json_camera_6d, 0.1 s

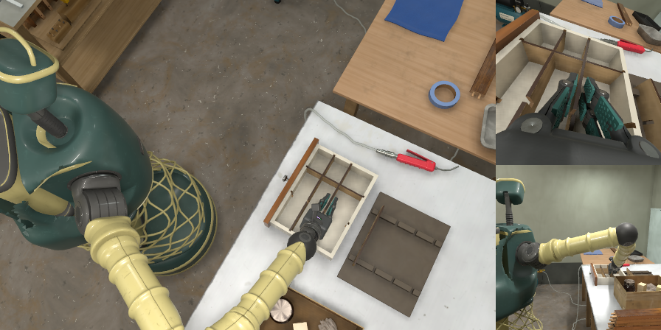R 271 129 1420, 48 -48 73, 85 47 -25, 15. Base. Camera 2260, -11 -33 -94
{"arm": {"position": [0.271, 0.129, 1.420], "rotation": [0.217, -0.741, -0.636, 0.848, 0.466, -0.254], "gripper": 0.015}, "base": [0.000, 0.000, 0.000]}

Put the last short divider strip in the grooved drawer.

{"arm": {"position": [0.269, 0.123, 1.404], "rotation": [0.213, -0.745, -0.633, 0.847, 0.464, -0.260], "gripper": 0.032}, "base": [0.000, 0.000, 0.000]}
